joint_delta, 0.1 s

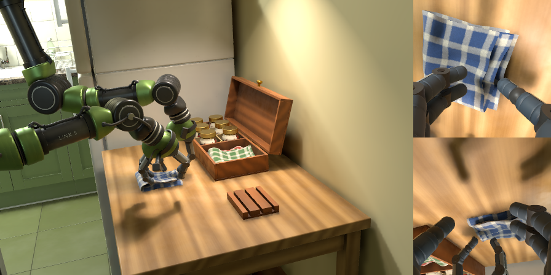R joints -17 -19 115 -5 -50 -137, 423 -74 76, 11 41 -91, -96 26 0, 63, tips 0 -41 146, 12 39 147, -12 40 147. L joints -22 7 89 -8 -77 -157, 466 58 43, -33 0 -94, 94 -1 -33, 34, tips 0 26 146, 12 -25 147, -12 -25 147. Torso joints 705. Base. Camera 263 -1073 522, 26 91 -33, 95 -29 -7

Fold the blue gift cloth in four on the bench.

R500500500500500500501t500500500i500500500m500500500 L496488535485514504501t500500500i500500500m500500500 B500500500
